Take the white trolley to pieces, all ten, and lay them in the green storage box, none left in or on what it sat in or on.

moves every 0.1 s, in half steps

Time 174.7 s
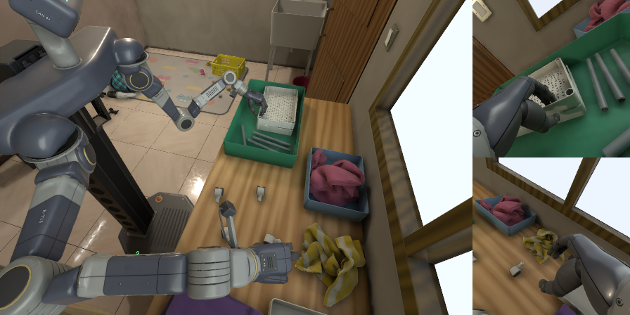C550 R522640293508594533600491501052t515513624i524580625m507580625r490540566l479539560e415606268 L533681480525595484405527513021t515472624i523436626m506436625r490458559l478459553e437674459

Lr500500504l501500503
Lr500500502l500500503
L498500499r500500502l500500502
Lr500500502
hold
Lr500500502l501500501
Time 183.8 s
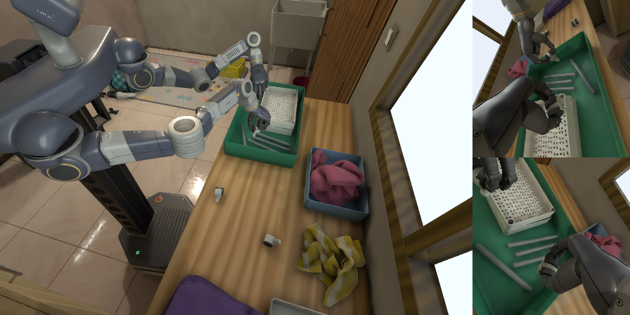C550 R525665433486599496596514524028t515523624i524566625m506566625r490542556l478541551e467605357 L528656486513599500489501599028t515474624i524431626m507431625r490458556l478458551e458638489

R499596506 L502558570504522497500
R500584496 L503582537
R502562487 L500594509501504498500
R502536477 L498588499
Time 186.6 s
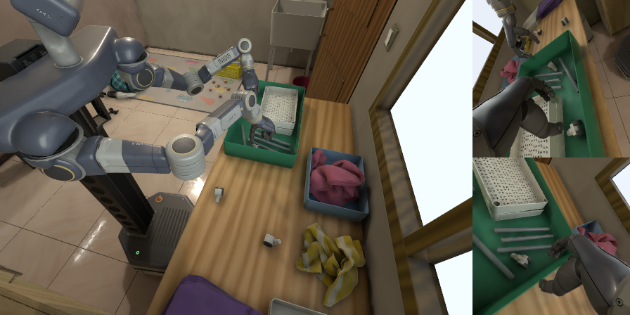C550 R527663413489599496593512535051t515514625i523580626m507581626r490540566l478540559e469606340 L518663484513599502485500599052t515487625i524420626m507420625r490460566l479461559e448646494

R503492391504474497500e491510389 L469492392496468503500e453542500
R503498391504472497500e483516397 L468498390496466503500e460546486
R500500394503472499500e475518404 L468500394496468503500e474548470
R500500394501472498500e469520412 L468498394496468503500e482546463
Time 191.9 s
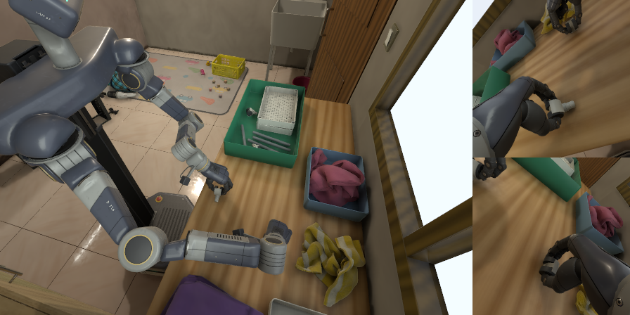C550 R531688318500600500542500591028t515524624i524567626m506567625r490541558l479541553e447630293 L485687368500600500402500517028t514476624i524434626m506433625r491459557l479459552e450668444

R490430531 L506422525501510498500r499499499l500499499e529478505
R482430556500502500500r499501499e491476478 L513416548501516498500e526480525
R476450584e493486486 L517426572501524498500e514488549
R472464600e499496497 L521436587501530498500t503481495r500499499
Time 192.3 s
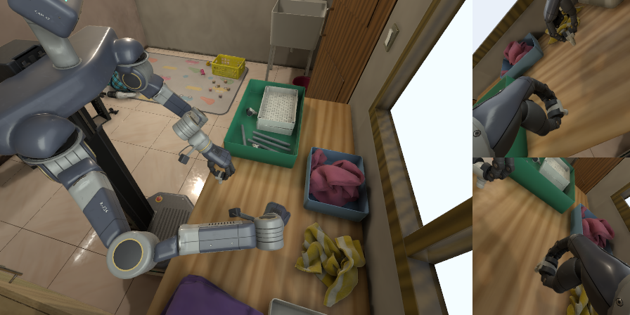C550 R528675329500600500543500590028t515524624i524567626m506567625r490542556l478542551e445626289 L488671377501600501404501530028t514476624i524434626m506433625r490458557l478458552e455664450

R473468603500502500500e505494503 L523438591504532497500
R474468601e512488508 L526440590504532497500
R472468600e519488516 L526446590504532497500
R472466600e522484519 L528460595501534498500
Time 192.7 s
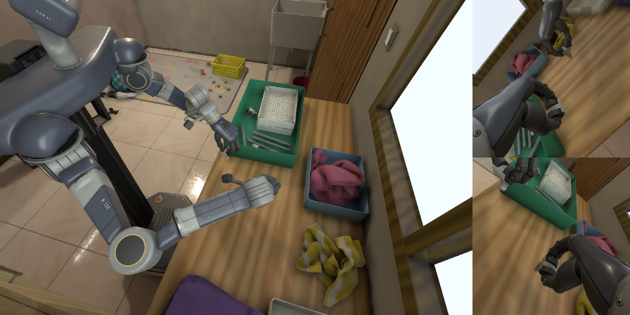C550 R523668352500600500543500590028t515524624i524567626m506567625r490542556l478542551e447623290 L494658397504600502415502552028t514476624i524434626m506433625r490458556l478458551e455661464

R474468601e525482523 L532476601501536498500
R474468601500502500500e530480530 L535488603504538497500
R472468600e532480535 L536494601504538497500
R473468598e534476540 L536498601504538497500
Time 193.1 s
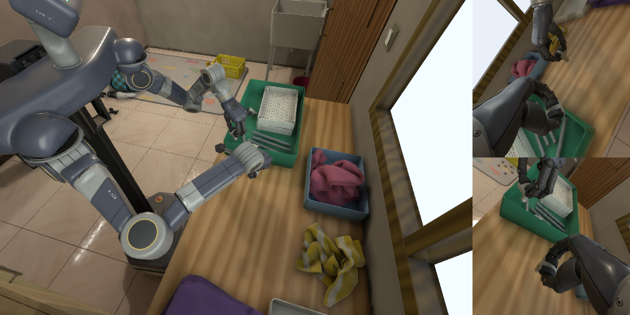C550 R517661374500600500544500590028t515524624i524567626m506567625r490542556l478542551e453619296 L502654420506600502432502574028t514476624i524434626m506433625r490458556l478458551e448660477

R473468598e534474545 L534498600504538497500
R474472601503502499500e535474552 L534498600504538497500
R479478601 L536498601504538495500
R482484602500502500500 L536498601503538495500
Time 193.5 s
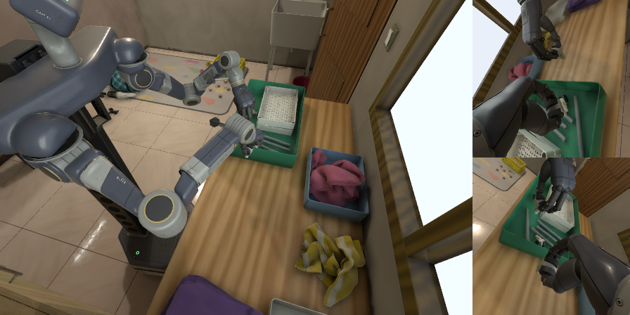C550 R513656397500600500545500589028t515524624i524567626m506567625r490542556l478542551e461613308 L511654443509600502456502590028t514476624i524434626m506433625r490458556l478458551e446655486

R486490604 L536498601502538496500
R488496605e529484584 L536498601504538495500
R489498603 L536498601504538495500e521434539
R491516593501502498500 L533514593504534497500e517432535
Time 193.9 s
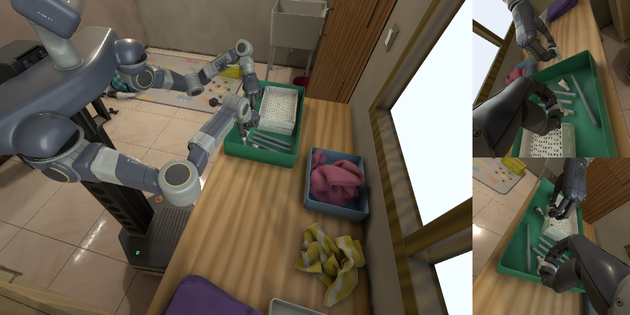C550 R511655421500600500546500589028t515524624i524567626m506567625r490542556l478542551e467609326 L520654465512599500484502599028t514476624i524434626m506433625r490458556l478458551e450644494

R494544579 L531538583504530497500e516450517
R496576549 L523568555504522497500e513484500
R501594516 L514592522
R501592498 L505596503503504499500
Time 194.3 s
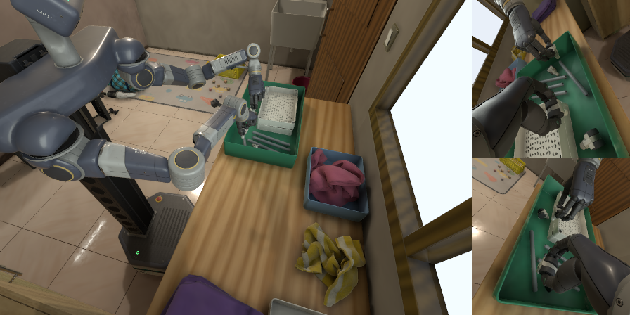C550 R511670433500600500546500589028t515524624i524567626m506567625r490542556l478542551e468616337 L526668478513599500500500600028t514476624i524434626m506433625r490458556l478458551e451640495

R495578497 L496584498
R484554501 L486560502501500498500
R473530505 L472534507
R466518506 L465518508
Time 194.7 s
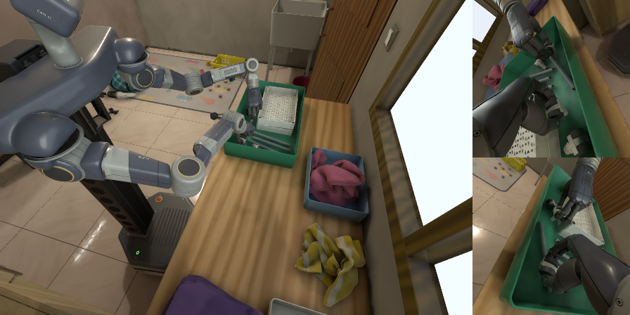C550 R508683433500600500546500589028t515524624i524567626m506567625r490542556l478542551e467623338 L523683479514599500501500600028t514476624i524434626m506433625r490458556l478458551e447647493

R466518506 L464518505
R475530501e498508504 L474524503
R488538497t501517496r500501500 L488528501t503482496l500500499
R496522498t501508499i499495499m500496499 L496522498t501491499i499506499m500504499
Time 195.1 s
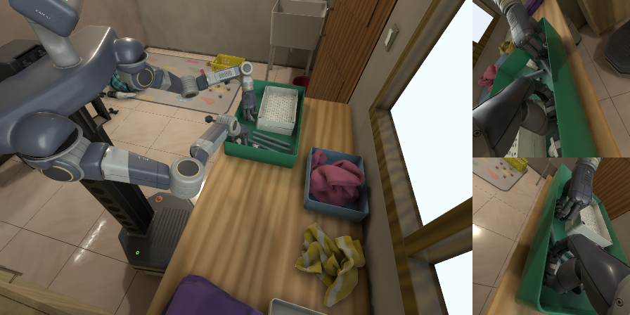C550 R503688435500600500546500589028t515524624i524567626m507567625r490542556l478542551e466625338 L518688481514599500501500600028t515476624i524434626m506433625r490458556l478458551e442651493

R498508499t500499500i500501500m500500499r500499500 L496510498t499500500i500499500m500499500l500500501
Rt500499500i500502500m500502500r500499500 L496500498t500501500i500498500m500498500l500500501
R496498498t500498500i500503500m500503500 Lt500502500i500497500m500497500
Rt500497500i500504500m500504500 Lt500503500i500496500m500496500
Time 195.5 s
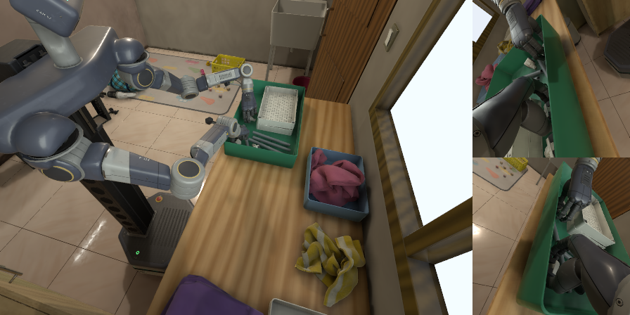C550 R503690435500600500546500589032t515522624i523569626m507569625r490542556l478542551e466626338 L518690481514599500501500600032t514479625i524432626m506431625r490457556l478458552e442652493

Rt500494500i500507500m500507500r500499502l500499501 Lt500507499i500490499m500493500r500501502l501501502
Rt500496500r500499504l501497503 Lt501504499i500492499r500501504l501502503
Rr500499507l501498505 Lt501502500r500503505l501503504
Li500499500r500501506
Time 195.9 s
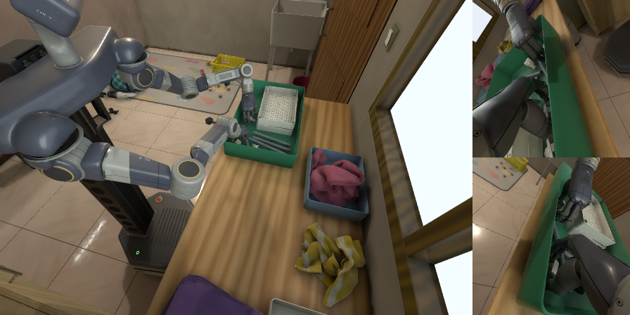C550 R503690435500600500546500589043t515517625i523576626m507576625r490540560l479539554e466626338 L518690481514599500501500600045t515483624i524423625m506424625r490459560l479460554e442652493

R495498496r500500504l500500502 L498496495l501501503
R496498494r500500502l500500502 Lr500499503
Rr500500502 L497498496r500500502
Rr500500502 Lr500500502l500500502
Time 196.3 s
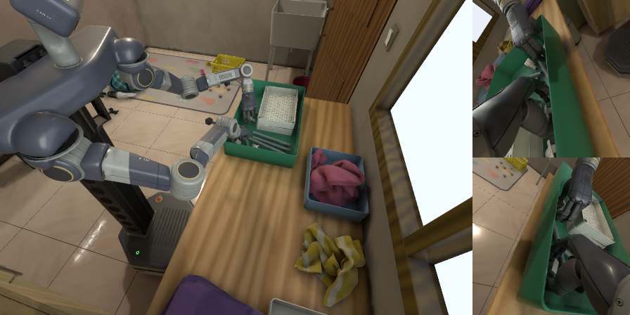C550 R503690434500600500546500589044t515517624i524576626m507576625r490540565l478539558e466626337 L518689480514599500501500600045t515483625i524423625m506424625r490460564l479462557e442652493

Rl500500502
R498496499r500500501 L496496498
R498482499 L496482498l500499501
R498464499 L497462496e506484512
R496434498 L499432497
